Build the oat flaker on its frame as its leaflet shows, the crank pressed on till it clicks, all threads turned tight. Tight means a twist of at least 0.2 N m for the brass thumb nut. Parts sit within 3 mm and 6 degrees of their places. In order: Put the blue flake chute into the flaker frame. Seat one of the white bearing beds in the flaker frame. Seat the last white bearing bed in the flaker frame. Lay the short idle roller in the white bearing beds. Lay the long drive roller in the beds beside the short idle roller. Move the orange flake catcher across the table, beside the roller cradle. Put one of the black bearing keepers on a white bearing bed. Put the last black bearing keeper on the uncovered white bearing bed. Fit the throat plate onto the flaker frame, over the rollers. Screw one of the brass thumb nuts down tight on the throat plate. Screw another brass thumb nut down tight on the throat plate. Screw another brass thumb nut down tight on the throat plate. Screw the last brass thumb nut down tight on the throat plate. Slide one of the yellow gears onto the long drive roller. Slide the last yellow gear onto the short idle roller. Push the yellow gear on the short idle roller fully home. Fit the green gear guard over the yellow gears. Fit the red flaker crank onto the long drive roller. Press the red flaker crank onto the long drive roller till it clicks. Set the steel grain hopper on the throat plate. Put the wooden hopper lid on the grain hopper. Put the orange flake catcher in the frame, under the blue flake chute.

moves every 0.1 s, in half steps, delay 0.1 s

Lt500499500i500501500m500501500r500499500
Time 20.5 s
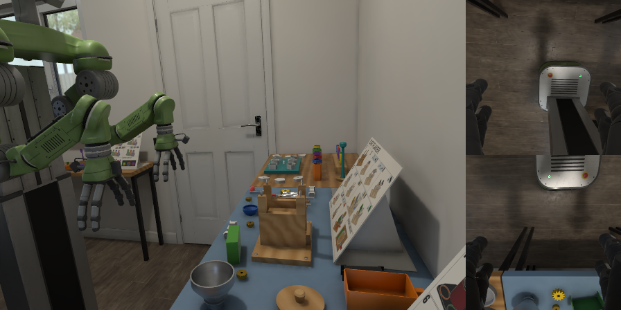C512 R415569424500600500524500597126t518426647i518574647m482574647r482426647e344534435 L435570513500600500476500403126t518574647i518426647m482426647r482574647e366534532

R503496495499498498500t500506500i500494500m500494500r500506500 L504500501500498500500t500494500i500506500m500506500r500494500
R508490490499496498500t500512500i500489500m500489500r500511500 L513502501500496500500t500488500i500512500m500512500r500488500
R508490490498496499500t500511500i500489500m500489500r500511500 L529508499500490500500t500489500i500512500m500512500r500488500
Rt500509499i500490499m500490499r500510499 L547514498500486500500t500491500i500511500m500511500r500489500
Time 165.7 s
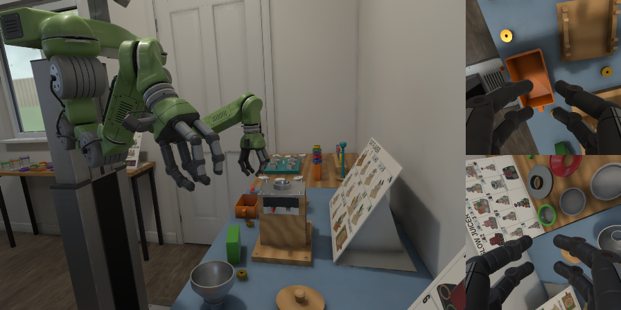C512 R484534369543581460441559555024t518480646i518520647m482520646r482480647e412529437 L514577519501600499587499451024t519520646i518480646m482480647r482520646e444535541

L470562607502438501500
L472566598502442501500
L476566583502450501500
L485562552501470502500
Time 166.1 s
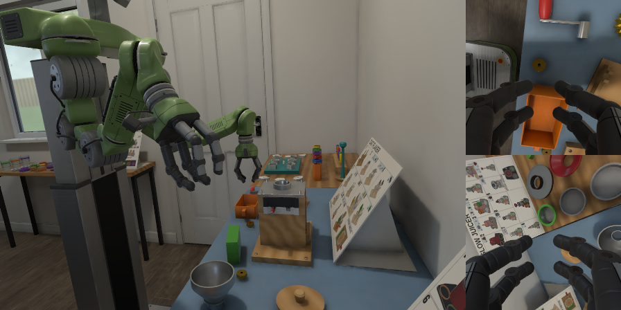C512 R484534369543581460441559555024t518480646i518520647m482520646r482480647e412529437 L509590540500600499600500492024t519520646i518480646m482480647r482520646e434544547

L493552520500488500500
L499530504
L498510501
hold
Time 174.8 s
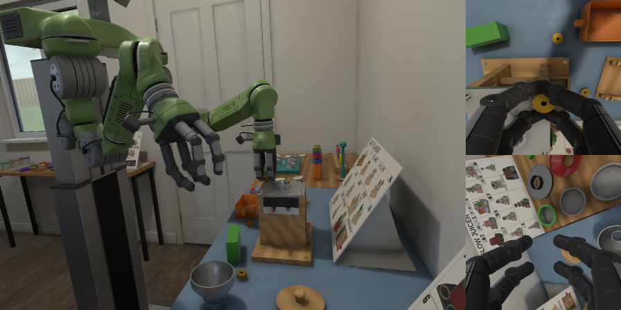C512 R484534369543581460441559555024t518480646i518520647m482520646r482480647e412529437 L521568469500600500541500591000t519501645i518494645m482497646r482505646e462523516

L498498501499624498500t499469475
L498498501499624498500
L499498502500624500500
L499498502502624499500
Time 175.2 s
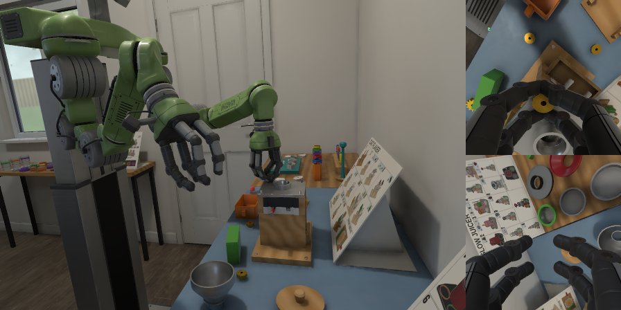C512 R484534369543581460441559555024t518480646i518520647m482520646r482480647e412529437 L521568469500600500597500525000t519500645i518494645m482497646r482505646e461519517

L498498501499624498500
L498498501499624498500e500490500
L499498502500624500500e502496499
L499498502500624500500t499471477
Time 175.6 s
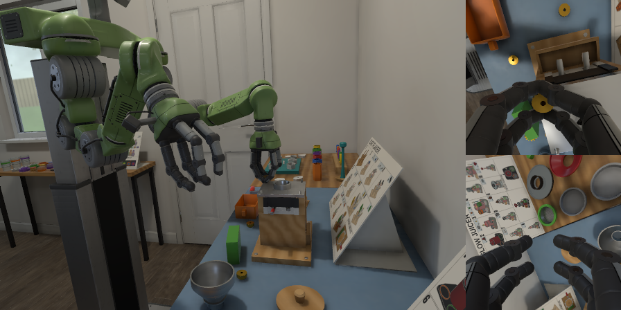C512 R485534369543581460441559555024t518480646i518520647m482520646r482480647e412529437 L522568469500600500581500441000t519498643i518493646m482497646r482505646e461515517

L499498502500624500500i500547458e502500499
L497498503499624498500
L499498502499624498500
L499498502500618500500t499472478m500546457r500453457
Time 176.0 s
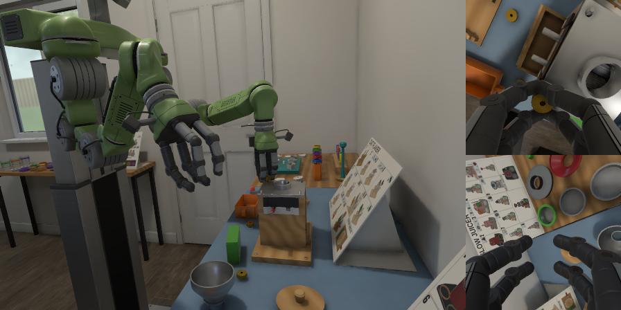C512 R484534369543581460440559555024t518480646i518520647m482520646r482480647e413529437 L521568469500600500505500400000t519498643i518492647m482497646r482505646e461515517

L499498502500578500500t499481486i500539471m500536471r500462471
L499498502500526500500t499501498i500515490m500511491r500487491
L499498502500460500500t499516503i500496499m500490500r500508500
L499498502500408500500t499516504i500493500m500488501r500511501
